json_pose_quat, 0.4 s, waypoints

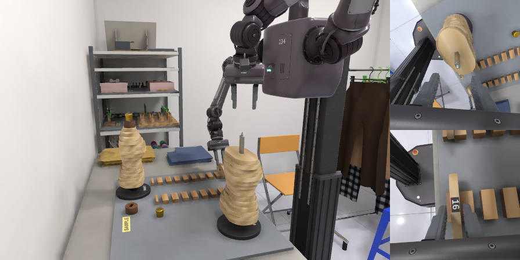R 213 -339 85, 2 49 -87, 100 -5 -1, 25. L 349 161 468, -13 -20 -97, 84 -55 0, 49. Base. Camera 736 898 580, -28 -93 -23, -96 29 0
{"right": {"position": [0.213, -0.339, 0.085], "rotation": [0.177, -0.700, -0.667, -0.182], "gripper": 0.025}, "left": {"position": [0.349, 0.161, 0.468], "rotation": [0.058, 0.872, 0.473, -0.107], "gripper": 0.049}, "base": [0.000, 0.000, 0.000]}

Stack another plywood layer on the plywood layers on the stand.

{"right": {"position": [0.213, -0.338, 0.073], "rotation": [0.176, -0.700, -0.667, -0.182]}, "left": {"rotation": [0.061, 0.871, 0.474, -0.112]}, "base": [0.000, -0.001, -0.001]}
